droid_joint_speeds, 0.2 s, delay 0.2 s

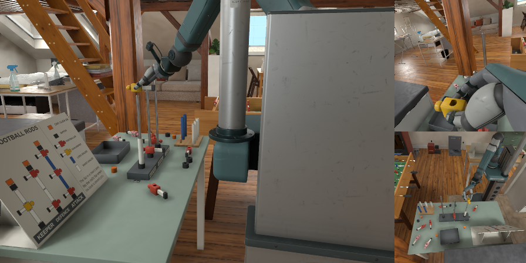R joints -55 29 109 -19 65, 410 567 359, -12 78 -61, 99 15 0, 17, tips 15 30 124, 21 62 125, 4 62 125. Torso joints 696. Base. Camera -611 123 504, 94 20 -28, 21 -98 0

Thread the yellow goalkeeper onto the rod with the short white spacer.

[0.00, 0.05, -0.01, -0.04, 0.00, 0.97, 0.000, 0.000, 0.000, 0.000, 0.000, 0.000, 0.000, 0.000, 0.000, 0.000, 0.000, 0.000, 0.00]
